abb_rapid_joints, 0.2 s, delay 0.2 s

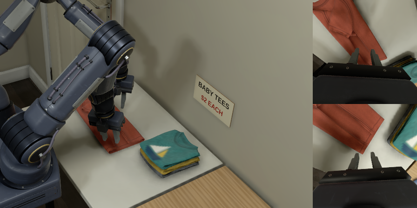R joints -10 43 12 125 -79 29 56, 388 -82 73, 20 3 -98, 57 -82 9, 35. L joints -7 54 20 91 -46 56 -79, 484 43 103, -1 4 -100, 74 -68 -3, 35. Torso joints 538. Base. Camera -245 -1150 1152, 49 64 -60, 82 -57 6
T_ROB_R: MoveAbsJ [-9.6,43.2,11.6,124.6,-79.0,29.3,55.8], vmax, fine, tool0;
T_ROB_R: g_MoveTo 35.2;
T_ROB_L: MoveAbsJ [-7.1,53.9,20.5,91.1,-46.2,56.4,-78.7], vmax, fine, tool0;
T_ROB_L: g_MoveTo 35.3;
Set_torso [538.2];
Set_base [0.0,0.0,0.0];

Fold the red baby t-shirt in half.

T_ROB_R: MoveAbsJ [-9.5,43.5,11.3,123.5,-74.6,29.0,62.8], vmax, fine, tool0;
T_ROB_L: MoveAbsJ [-7.9,59.7,24.1,83.6,-46.1,62.1,-92.7], vmax, fine, tool0;
Set_base [0.2,0.0,0.0];
